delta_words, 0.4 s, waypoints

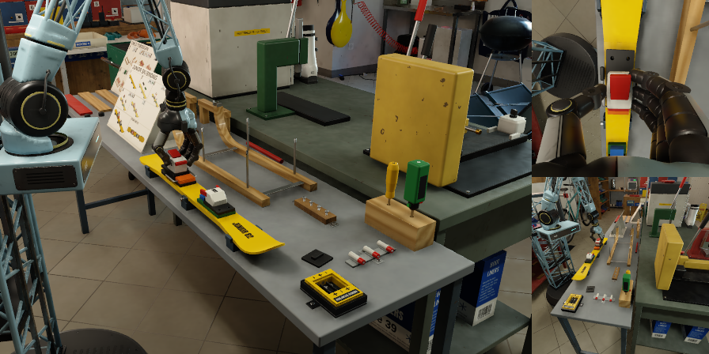R -284 608 1548, -8 99 14, 84 -1 54, 38, tips 0 -33 175, 30 22 178, 0 29 178, -30 29 178. Base. Camera 722, 0 40 92, 100 0 0

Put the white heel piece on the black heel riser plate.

R down 9 tipaway 0 close 15t500522493i500486495m500488497r500488497 B500500500
